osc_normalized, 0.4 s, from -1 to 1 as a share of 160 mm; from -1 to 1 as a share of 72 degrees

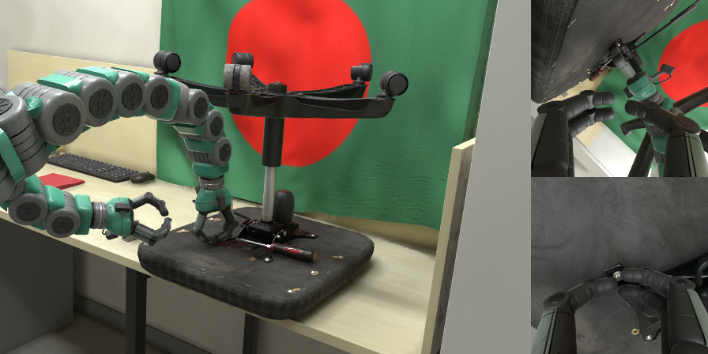R 810 -328 72, 12 -7 -99, 85 -51 14, 2, tips 0 -11 128, 12 10 131, -12 6 129. L 682 -267 157, 75 -65 -13, 57 53 63, 12, tips 0 15 129, 12 -14 130, -12 -14 130. Camera -406 -931 591, 90 36 -25, 39 -92 7

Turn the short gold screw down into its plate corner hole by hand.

[-0.015, 0.027, -0.003, 0.086, -0.047, -0.677, 1.00, 0.000, 0.000, 0.000, 0.000, 0.000, 0.000, 0.000, -0.009, 0.000, 0.002, 0.004, 0.000, 0.000, 0.000, 0.000, 0.80, 0.000, 0.000, 0.000, 0.000, 0.000, 0.000, 0.000, 0.000, 0.000]
